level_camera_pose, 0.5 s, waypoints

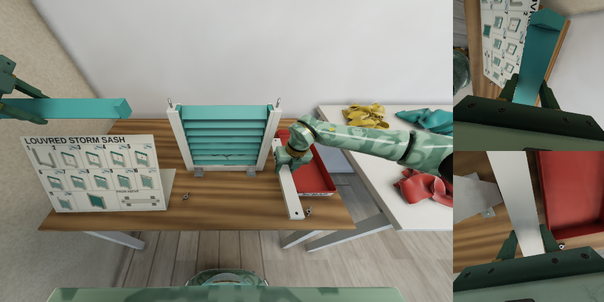R 226 503 321, 0 100 0, 100 0 0, 45. L -421 203 293, 0 91 42, 0 -42 91, 42. Base. Head 0 50. Camera 1321, 0 77 64, 100 0 0
R556626330500600500600500500045 L395551323500591542500458591042 B500500500 E500500

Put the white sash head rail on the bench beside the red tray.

R557643331500600500600500500035 L395551323500591542500458591033 E501500
